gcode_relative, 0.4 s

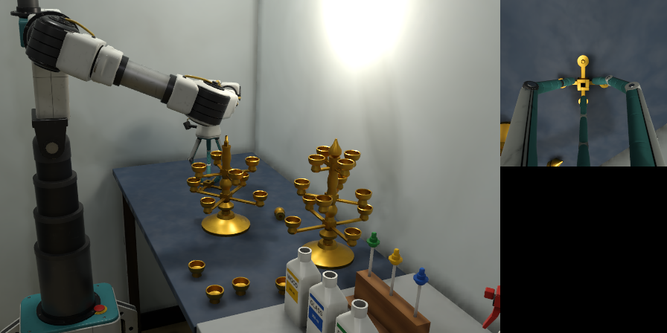R 483 42 32, 0 0 -100, 98 21 0, 41, tips 0 -27 200, 23 13 200, -24 13 200. Base. Camera -6 -1597 719, 34 87 -35, 93 -35 2

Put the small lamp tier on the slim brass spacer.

G91 G1 X-0.1 Y0.5 Z-4.1 A0.0 B0.0 C0.0 S25.1
M100 (thumb) 0.0 4.7 -1.0
M100 (index) -5.6 -2.7 -1.0
M100 (middle) 5.4 -3.8 -1.0
